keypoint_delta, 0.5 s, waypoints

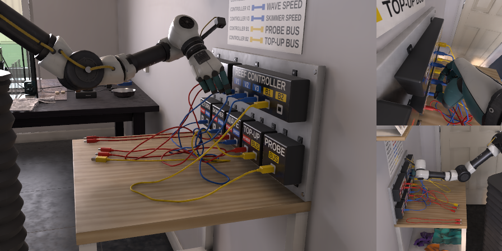R 108 185 1007, 47 88 7, 16 0 -99, 1, tips 16 35 106, 19 56 108, 7 45 63, -11 43 56, -22 42 51. Base. Camera 373, 0 26 97, 100 -1 0

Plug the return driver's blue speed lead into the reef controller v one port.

R515498503500500497499500506t506524484i506476482m500500500r500500500l500500501 B500500500
